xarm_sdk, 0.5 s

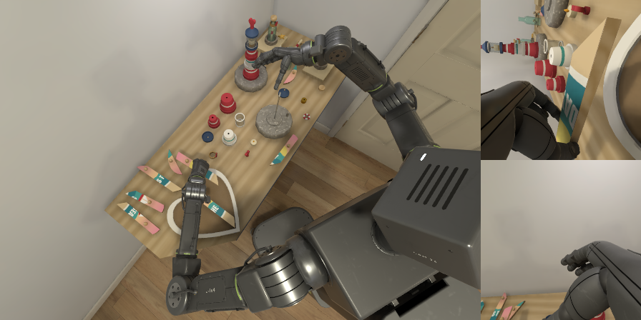R 555 -16 1269, -12 77 -62, 97 21 7, 81, tips 13 -10 103, 18 89 104, 3 90 105, -11 90 102, -24 88 86. L 518 306 925, 56 33 -76, -51 86 -1, 17, tips 13 -19 104, 13 -60 105, 6 -38 53, -8 -35 48, -18 -34 43. Base. Camera 167 244 1792, 32 -13 -94, -44 -90 -3
right.set_servo_cartesian([555.4, -15.6, 1268.5, 173.3, -51.1, 107.5])
right.set_gripper_position(850)
right.move_thumb(12.5, -10.4, 103.3)
right.move_index(17.7, 89.0, 104.3)
right.move_middle(3.3, 89.6, 105.3)
right.move_ring(-10.6, 89.9, 102.2)
right.move_little(-23.6, 87.9, 85.8)
left.set_servo_cartesian([518.4, 305.7, 924.6, -179.1, 40.5, -148.4])
left.set_gripper_position(179)
left.move_thumb(12.7, -18.9, 104.3)
left.move_index(12.9, -59.6, 105.2)
left.move_middle(5.7, -37.6, 52.8)
left.move_ring(-8.3, -34.8, 48.2)
left.move_little(-18.0, -33.9, 43.4)
base.move(0.0, 0.0, 0.0)

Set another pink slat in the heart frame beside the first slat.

right.set_servo_cartesian([555.5, -15.8, 1268.5, 173.3, -51.2, 107.4])
left.set_servo_cartesian([402.7, 283.2, 889.7, -178.8, 39.5, -151.3])
left.set_gripper_position(20)
left.move_thumb(14.4, -35.1, 100.5)
left.move_index(14.7, -44.1, 101.3)
left.move_middle(5.7, -37.1, 53.5)
left.move_ring(-8.4, -34.9, 48.1)
left.move_little(-17.8, -34.4, 42.9)
base.move(0.1, -0.2, 0.0)
